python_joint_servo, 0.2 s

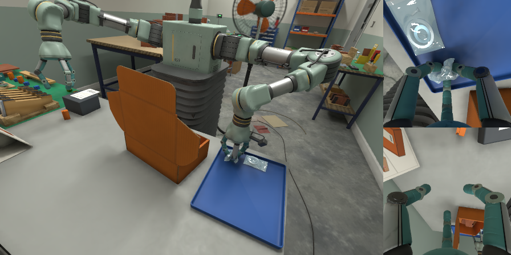R joints 111 47 -108 92 -101 87 52, 567 -259 199, 18 18 -97, -81 59 -4, 73, tips 0 -45 147, 38 22 147, -38 22 147. L joints 103 74 -123 121 -123 84 41, 365 388 18, 0 0 -100, 96 29 0, 22, tips 0 18 145, 17 -10 145, -16 -10 145. Torso joints 257. Base. Camera 917 475 476, -75 -37 -55, -49 87 8
right.servo_j([1.943, 0.824, -1.877, 1.599, -1.755, 1.519, 0.914])
right.gripper.move(0.073)
right.move_thumb(0.000, -0.045, 0.147)
right.move_index(0.038, 0.022, 0.147)
right.move_middle(-0.038, 0.022, 0.147)
left.servo_j([1.790, 1.288, -2.150, 2.120, -2.139, 1.458, 0.715])
left.gripper.move(0.022)
left.move_thumb(0.000, 0.018, 0.145)
left.move_index(0.017, -0.010, 0.145)
left.move_middle(-0.016, -0.010, 0.145)
torso.move(0.257)
base.move(0.000, 0.000, 0.000)

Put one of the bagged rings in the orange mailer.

right.gripper.move(0.074)
right.move_index(0.039, 0.023, 0.147)
right.move_middle(-0.038, 0.023, 0.147)
left.servo_j([1.791, 1.287, -2.149, 2.118, -2.136, 1.460, 0.713])
left.gripper.move(0.020)
left.move_thumb(0.000, 0.017, 0.145)
left.move_index(0.015, -0.009, 0.144)
left.move_middle(-0.014, -0.009, 0.145)
